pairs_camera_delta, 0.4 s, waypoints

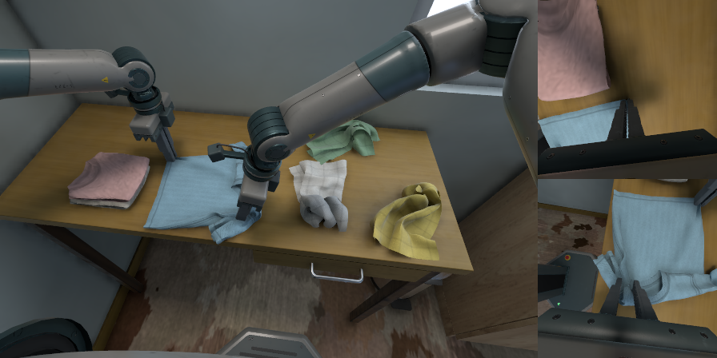R -62 73 629, -26 56 79, 12 -79 60, 26. L -276 -66 740, 0 61 80, 12 -79 60, 4. Base. Head 7 53. Camera 1413, 0 -60 -80

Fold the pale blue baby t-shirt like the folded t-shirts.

R: position x=+7 y=-20 z=-26 | L: rotation rx=+0.0 ry=+0.0 rz=+0.0 grip=+1 | base forward=+0 left=+0 turn_left=+0.0 | head pan=-0.1 tilt=-0.1
